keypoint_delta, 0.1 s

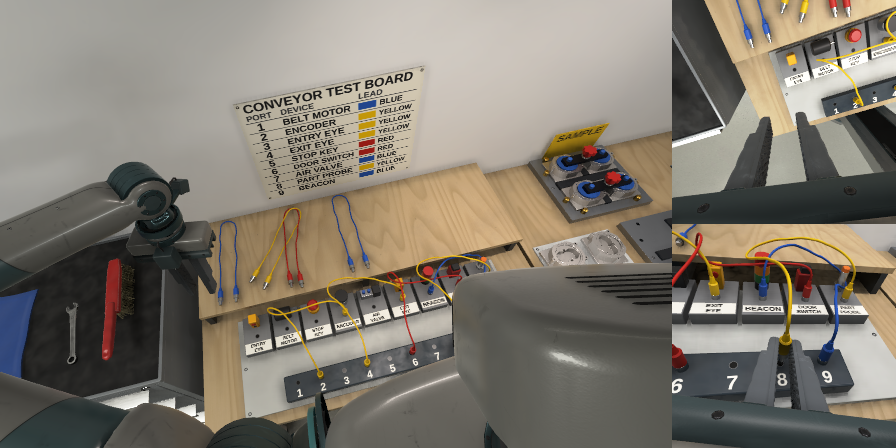R 252 929 244, -2 50 87, 100 0 3, 13. L -312 652 286, 1 99 -16, 100 0 6, 30. Base. Camera 1861, -5 84 54, 100 6 0

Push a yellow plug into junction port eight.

R499502499514499501487499500 L500500500 B500500500
